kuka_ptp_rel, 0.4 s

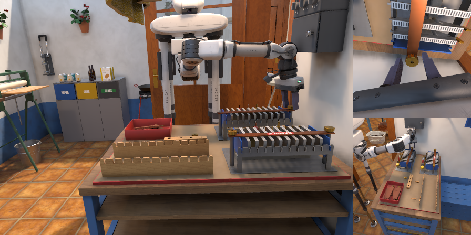R joints 4 108 -93 96 108 -76 161, 614 409 136, 0 16 -99, -94 -34 -6, 42. Torso joints 682. Base. Camera 1578 -2 391, -96 -6 -29, -5 100 -5

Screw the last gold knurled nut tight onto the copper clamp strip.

PTP_REL {A1 1.46, A2 0.92, A3 2.46, A4 0.50, A5 1.09, A6 -2.54, A7 -5.70}
